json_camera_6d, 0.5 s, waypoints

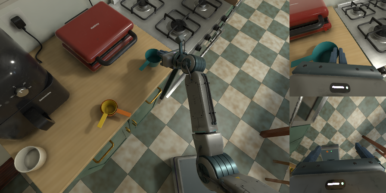R 736 -251 648, -7 36 93, 99 -6 9, 110. L 75 -209 693, -50 -44 75, 86 -36 36, 6. Camera 636, 7 -36 -93
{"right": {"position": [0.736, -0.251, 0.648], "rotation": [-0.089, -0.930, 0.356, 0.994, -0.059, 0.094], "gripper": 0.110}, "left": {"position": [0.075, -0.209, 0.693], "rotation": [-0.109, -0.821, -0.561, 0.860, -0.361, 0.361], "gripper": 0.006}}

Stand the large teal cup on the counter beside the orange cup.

{"right": {"position": [0.736, -0.251, 0.648], "rotation": [-0.089, -0.931, 0.355, 0.994, -0.059, 0.094], "gripper": 0.110}, "left": {"position": [0.010, -0.123, 0.660], "rotation": [-0.145, -0.807, -0.572, 0.823, -0.419, 0.383], "gripper": 0.000}}
